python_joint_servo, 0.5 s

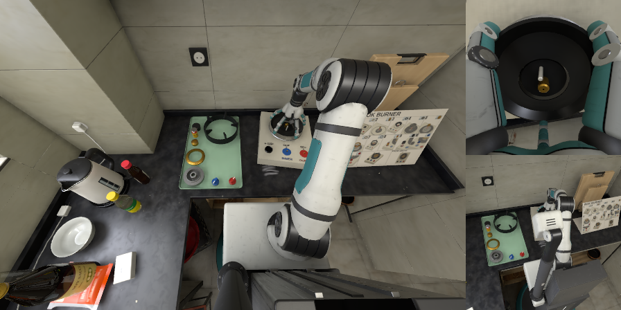R joints 13 34 93 0 53 -31, 625 -128 100, 0 0 -100, 95 32 0, 158, tips 0 -96 143, 92 -30 142, 57 78 142, -56 77 143, -91 -30 143. Torso joints 587. Base. Camera 12 185 759, 53 0 -85, -1 -100 0
arm.servo_j([0.222, 0.598, 1.616, -0.003, 0.925, -0.545])
arm.gripper.move(0.158)
arm.move_thumb(0.000, -0.096, 0.143)
arm.move_index(0.092, -0.030, 0.142)
arm.move_middle(0.057, 0.078, 0.142)
arm.move_ring(-0.056, 0.077, 0.143)
arm.move_little(-0.091, -0.030, 0.143)
torso.move(0.587)
base.move(0.000, 0.000, 0.000)

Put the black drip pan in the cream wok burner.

arm.servo_j([0.221, 0.616, 1.624, -0.007, 0.899, -0.540])
arm.move_thumb(0.001, -0.080, 0.149)
arm.move_index(0.067, -0.022, 0.150)
arm.move_middle(0.043, 0.056, 0.150)
arm.move_ring(-0.040, 0.058, 0.151)
arm.move_little(-0.068, -0.022, 0.150)
